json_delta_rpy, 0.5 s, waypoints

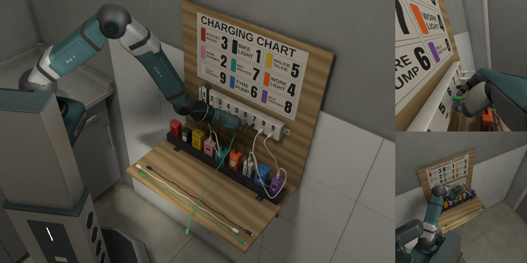R 208 -644 1066, 65 -49 -58, -62 -78 -5, 5, tips 14 33 123, 16 61 126, 7 45 63. Base. Camera -873 -633 1989, 73 10 -67, 13 -99 0

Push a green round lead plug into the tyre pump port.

{"arm": {"position": {"x": -29.8, "y": 22.3, "z": 18.8}, "rotation": {"roll": 0.0, "pitch": 3.5, "yaw": -0.7}, "grip": 0.15, "thumb": {"thumb_x": 1.0, "thumb_y": -7.0, "thumb_z": 1.0}, "index": {"index_x": -0.3, "index_y": 7.0, "index_z": -0.7}, "middle": {"middle_x": -0.7, "middle_y": -1.3, "middle_z": 9.4}}, "base": {"forward": -0.2, "left": 0.0, "turn_left": -0.1}}
